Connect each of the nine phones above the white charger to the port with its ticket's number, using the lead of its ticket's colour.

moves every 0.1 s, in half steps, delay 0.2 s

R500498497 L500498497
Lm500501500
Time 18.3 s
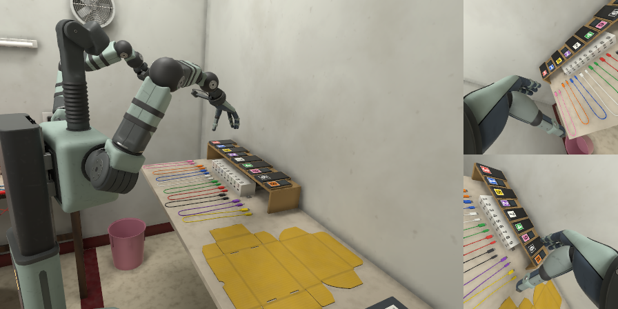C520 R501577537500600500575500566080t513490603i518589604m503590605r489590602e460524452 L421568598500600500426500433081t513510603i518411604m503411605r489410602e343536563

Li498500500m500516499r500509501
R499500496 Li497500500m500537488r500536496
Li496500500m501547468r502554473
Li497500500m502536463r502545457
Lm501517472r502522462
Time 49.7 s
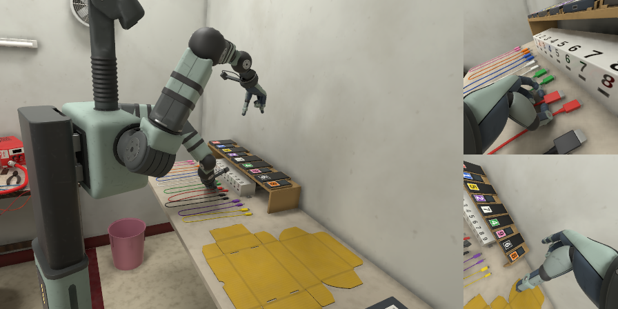C520 R527558525500600500575500567060t513489603i513589604m505537562r491533555e486505441 L496666575545587522545499411004t515473590i518450592m505464557r492466551e450572538

L500500500500502500500t501488496i502512496m500500498r500500497
Lt501493497i501507497
Lm500500497r500500498
L498502499t501492496i501508496m500500497r500500498
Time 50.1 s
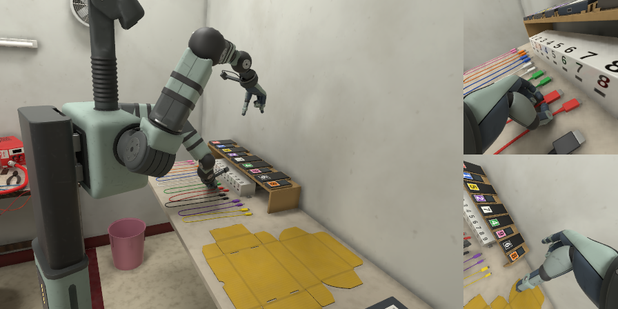C520 R527558525500600500575500567060t513489603i513589604m505537562r491533555e486505441 L497665576546586520541500409003t514473590i515450592m505464560r492466553e449571539

Lt501491495i502509495r500500498
Lt501489495i502510495m500500497r500500498
Lt501488494i502511494r500500498
Lt501487493i502513493m500500498r500499498
Lm500499498
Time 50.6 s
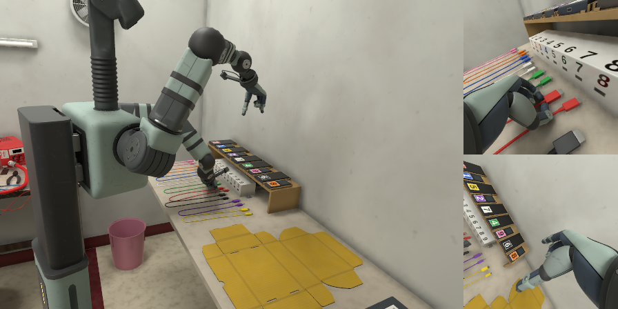C520 R527558525500600501575500567060t513489603i513589604m505537562r491533555e486505441 L497666576546586520541500409003t515473590i515450592m505464556r492466550e449571539

hold
Lt502486493i499514491r500499499
Lt502490496i499509495
hold
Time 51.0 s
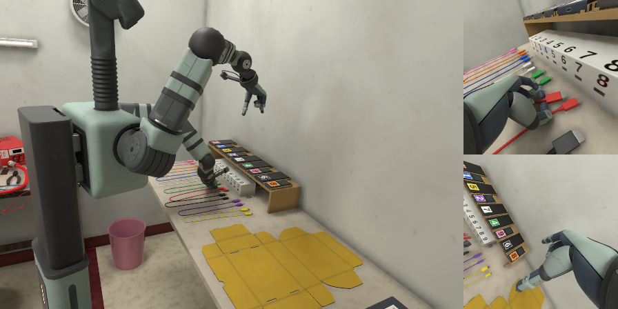C520 R527558525500600500575500567060t513489603i513589604m505537562r491533555e486505441 L497666576546586520541499409002t514472590i520451592m505463553r492465548e450571539

Lt501495499i500505498r500499500
Lt500504503i499497503m500500503r500500502
R497506492502508501500t500504501i500497501 L498490499t500501503m500501510r500502508
R496518480504518502500t500507501i500493501 L498472499t500499503
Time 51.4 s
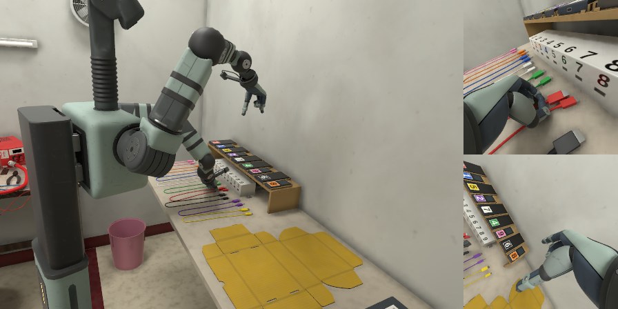C520 R527558525500600500575500567060t513489603i513589604m505537562r491533555e486505441 L497666576546586520541500409000t514465588i516457589m505463553r492464547e449571539

R495524470505526503500t500509499i500490498 L488456505500504500500t500497501
R495526466507530504500t500510494i500490493 L475450514500508500500t500496501
R496516478504520502500t500511489i500491489 L479468512500506500500t500496500
R496504494t500511488i500491489 Lt500499499i500502499
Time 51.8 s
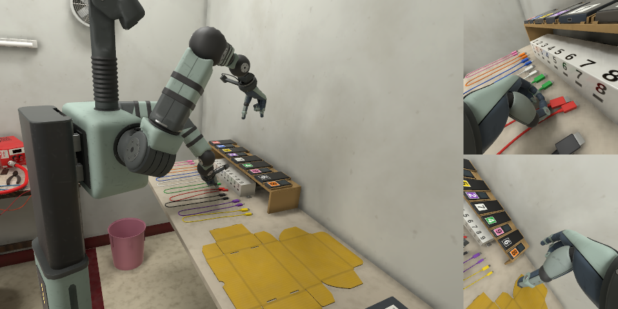C520 R527561522499600503582499557050t513496604i513581605m505537562r491533555e487504439 L496660576546586519540499408000t514465590i515454592m506464562r492466555e448566540

Rt500510491i500491493 Lt501495496i502508496m500500498r500500499
Rt501510496i501490497 Lt501492494i502511494m500500497r500500497
Rt501510498i501490499 Lt501497498i501505497
Rt500505500i500495500 Lt500499499i499502499m500500497
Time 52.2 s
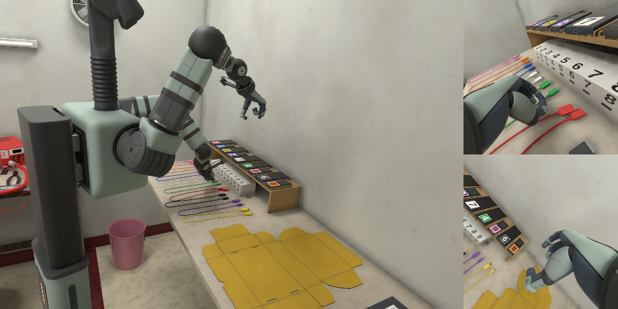C520 R526564519498600505587499550032t513508593i513570593m505537562r491533555e487504438 L494657578547586518537499407000t514464591i515454592m506464563r492466555e446561543

Ri500495500 Lm500500497r500500498
Rt500504500i500496500 Lr500499498
Rt500499499i501497499 Lt501499499i501502499m500499498
Rt501508497i502488495m500500498r500501498
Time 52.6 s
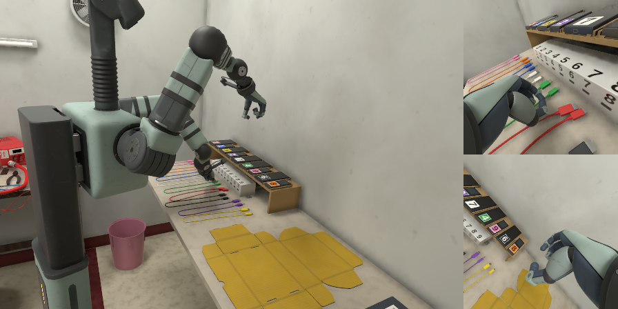C520 R526564519498600505587499550017t513518591i514560592m505537562r491533555e487504438 L494657577547587518537499407000t514464590i516455592m506464558r492466552e446561543

Rt501500500i500499500m499500500r500501500 Li501501499
Rt501502500i500501501m500500501 L501502498t500501500i500499499m500500501r500500501
Rt500499501i499505502m500500501r500500501 L504506497500502500500t500506501i499494500m500501504r500501503
L506512496t500511501i498491500m500500505r500501504
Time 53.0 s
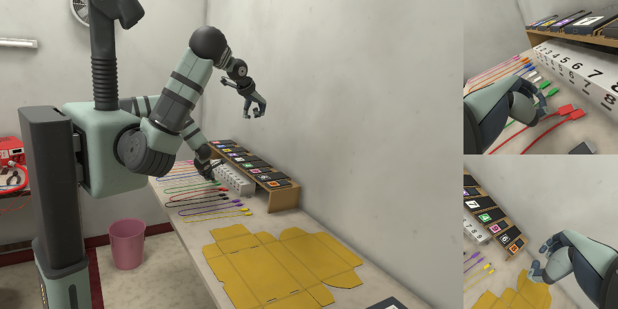C520 R526564519498600505587499550009t514522590i515552589m505537561r491534554e487504438 L494657578547587518537499407000t515465590i516455592m506463556r492465550e446561543

Rt500501500 L507516495500502500500i498491500m500500505r500501504
L507520495
L507522495503502499500i500498500
L504518496
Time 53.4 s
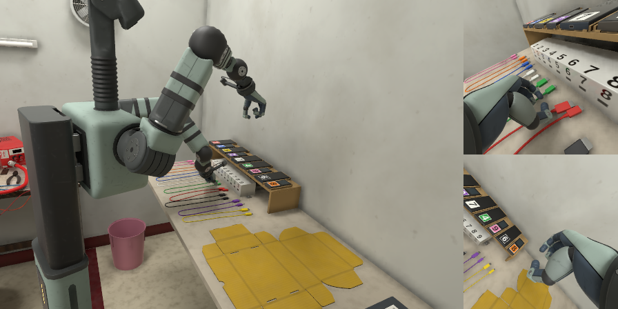C520 R526564519498600505587499550011t514522590i514556591m505537562r491534555e487504438 L496659577547587518536499407005t515473591i515447592m506463561r492466554e447564542

L501516498500502500500
L498512499
L496508500
L498504499
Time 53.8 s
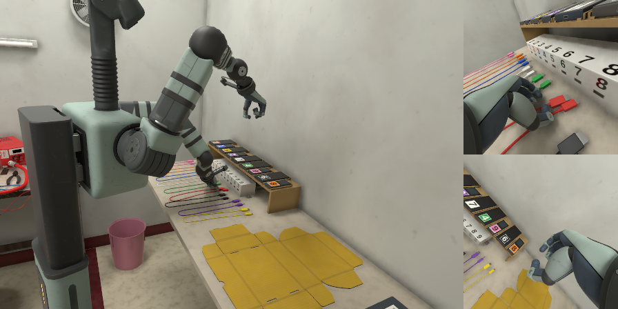C520 R526564519498600505587499550010t514523590i514556591m505537562r491534555e487504438 L497664576547586518535500406009t515476591i515445591m506463563r492467555e448568540

L499500497
L500498496
L502498492
L501498489
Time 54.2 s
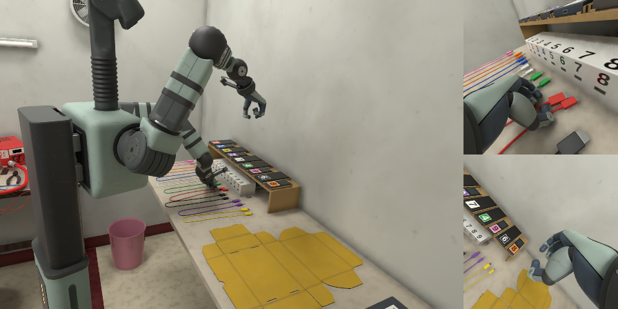C520 R526564519498600505587499550010t514523590i514556591m505537562r491534555e487504438 L497665576547587518535500406009t515476591i515445591m506463563r492467555e449570540

L501498489
hold
L499498497
L496490498500506500500
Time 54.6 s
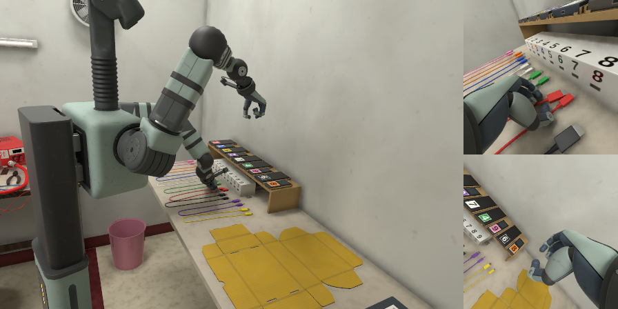C520 R526564519498600505587499550010t514523590i514556591m505537562r491534555e487504438 L498665575547587517535500406009t515476591i515445591m506463563r492467555e449570539

L496480500500514500500
L492474503500520500500
L487474503500520500500
L487482503500514500500
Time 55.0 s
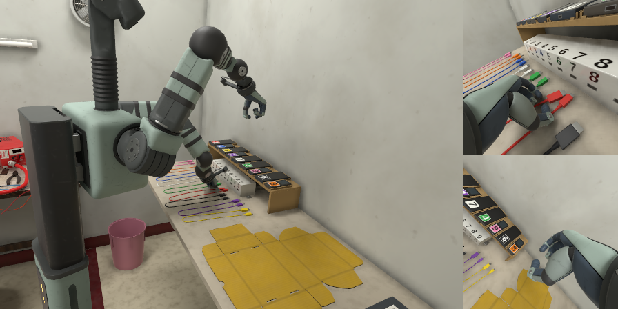C520 R527564519498600505587499550010t514523590i514556591m505537562r491534555e487504438 L498663574548587515530500405009t515476591i515445591m506463563r492467555e448567540

hold
hold
hold
hold
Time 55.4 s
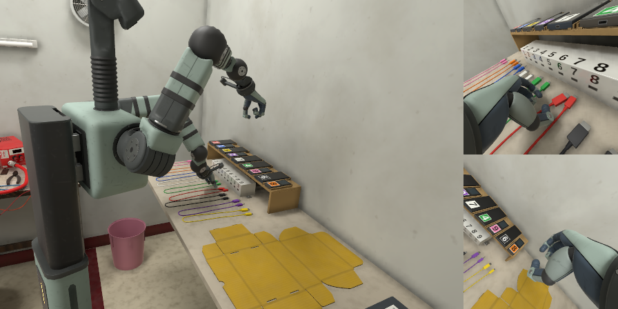C520 R526564519498600505587499550010t514523590i514556591m505537562r491534555e487504438 L496660575549587510520500402009t515476591i515445591m506463563r492467555e446561543

L506502501501496498500
L515506501501490498500
L522510500500486500500
L524510501500486500500
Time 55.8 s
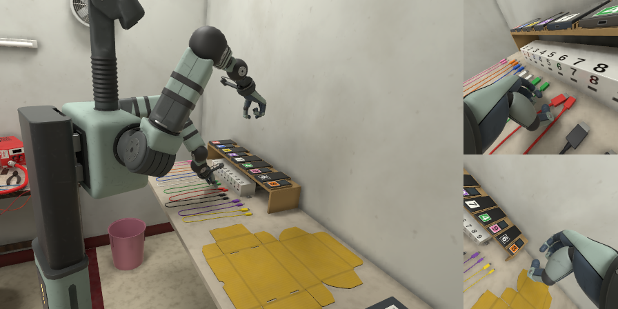C520 R526564519498600505587499550010t514523590i514556591m505537562r491534555e487504438 L497660575549586511521500402009t515476591i515445591m506463563r492467555e446562543

L515512501
L506512501500498500500
L500510500
L498510499
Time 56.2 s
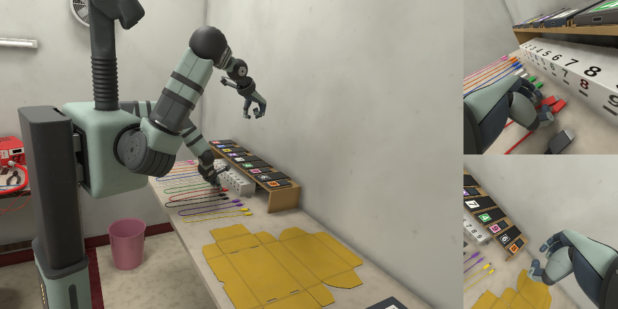C520 R527564519498600505587499550010t514523590i514556591m505537562r491534555e487504438 L501663575548586515529500404009t515476591i515445591m506463563r492467555e449568539

L498506499
L498504499
Lt500498500i500502500
Lt500495500i500505500
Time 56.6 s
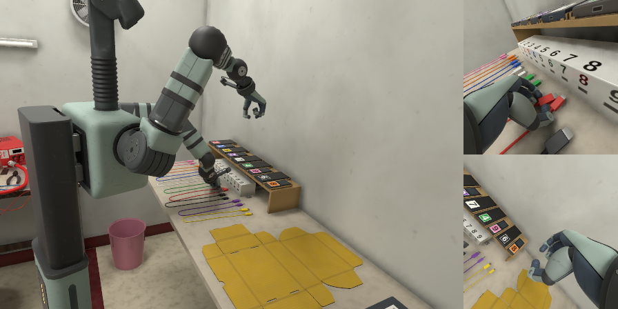C520 R526564519498600505587499550010t514523590i514556591m505537562r491534555e487504438 L502665576548586515529500404009t515476590i515445591m506463563r492467555e449570539

hold
L498502499t500501500i500501500
Lt500497498i501505497m500500499r500500499
Lt501492496i502509495m500500497r500500498
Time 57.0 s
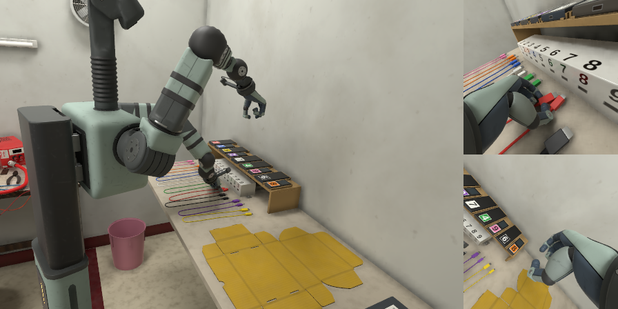C520 R526564519498600505587499550010t514523590i514556591m505537562r491534555e487504438 L502665575548586515529500404005t515473590i515447592m506463563r492467555e449570539

Lt501488494i502512493r500500497
Lm500500497
Lm500500497r500500498
Lr500500498
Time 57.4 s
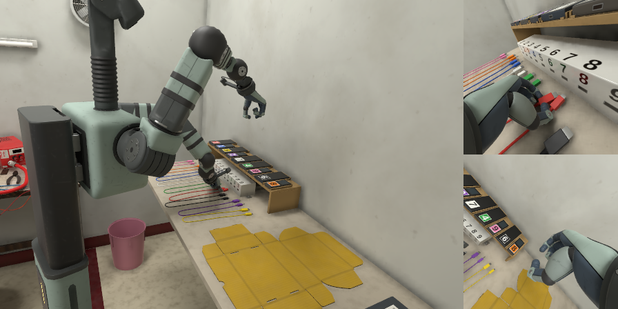C520 R526564519498600505587499550010t514523590i514556591m505537562r491534555e487504438 L502665575548586515529500404005t515473590i515448591m506463560r492467554e449570539

Lm500500497r500500498
hold
Lm500500497r500500498
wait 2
R505512489504512502500 L498486499m500499498r500499498
R514526480505526503500 L496468500
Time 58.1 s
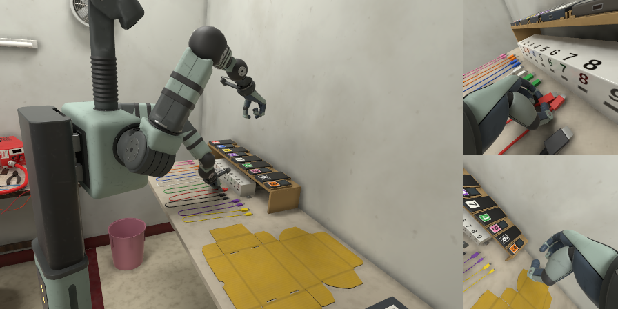C520 R526564519498600505587499550010t514523590i514556591m505537562r491534555e487504438 L502665575548586515529500404004t515473590i515448591m506463555r492467549e449570539

R517532475507532504500 L483452507500502500500
R516534472510536503500 L467448512500506500500
R516536472511536501500 L453458517500516500500i503512494r500499499
R518536473509536500500 L447474520500528500500
